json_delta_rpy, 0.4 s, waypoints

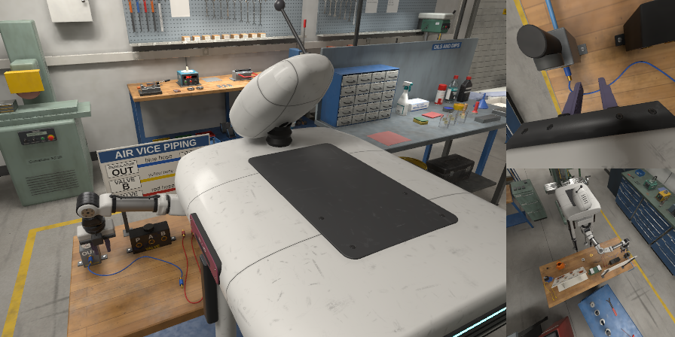R 675 420 96, 22 0 -98, -1 -100 0, 29. Base. Camera -370 303 880, 81 -37 -46, -41 -91 0

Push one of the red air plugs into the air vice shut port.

{"arm": {"position": {"x": 14.9, "y": -133.1, "z": 28.6}, "rotation": {"roll": -0.1, "pitch": 4.3, "yaw": -3.0}}}
